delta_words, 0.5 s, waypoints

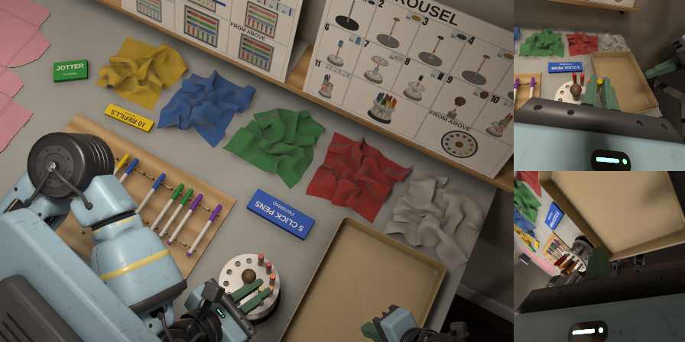R 201 993 141, -39 86 34, 44 50 -75, 0. L 5 925 198, 66 51 56, 65 -1 -76, 10. Base. Camera 1163, 0 91 42, 100 0 0

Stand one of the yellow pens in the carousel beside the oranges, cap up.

R right 0 open 1 L down 62 near 1 tipaway 0 close 10 B500500500
